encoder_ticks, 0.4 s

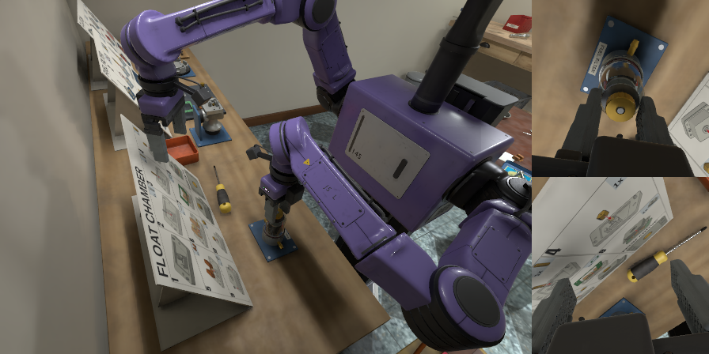R joints 149 -1 2 73 27 -91 68, 575 -224 232, 0 0 -100, -62 -79 0, 94. L joints 90 17 101 104 -44 -125 -129, 400 -24 111, 0 0 -100, 99 17 0, 36. Torso joints 679. Base. Camera 658 273 603, -41 -58 -70, -86 50 9
3748,2034,2073,2877,2355,1011,2819,94,3070,2241,3192,3234,1549,627,581,36,679,0,0,2048

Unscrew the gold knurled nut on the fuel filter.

3748,2034,2073,2879,2354,1014,2817,94,3146,2250,3121,3235,1552,725,923,20,680,0,0,2048
